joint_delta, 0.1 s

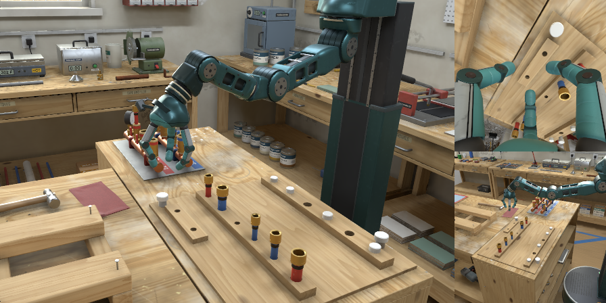R joints -8 70 44 -9 -70 -166, 755 77 173, 11 2 -99, -99 10 -10, 53, tips 0 -34 152, 30 18 152, -30 17 152. Torso joints 625. Base. Camera 1234 950 594, -56 -74 -37, -80 59 3

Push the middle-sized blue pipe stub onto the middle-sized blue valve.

R499499502498499501501t500501500i500500500m499501500 B500500561
